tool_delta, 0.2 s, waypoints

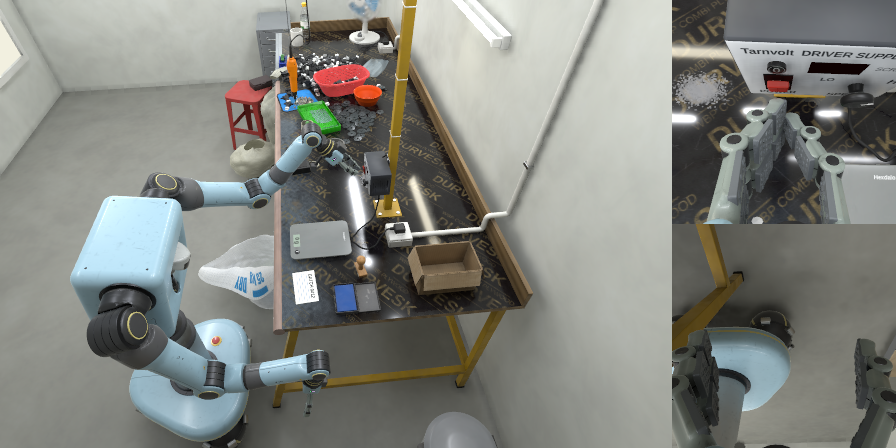R -123 1353 495, -24 97 -3, 10 0 -100, 104. L 58 946 1160, 66 75 6, 10 0 -100, 0. Camera 1871, -1 73 69, 100 1 0

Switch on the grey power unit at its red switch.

R500500500 L507500506500501500500
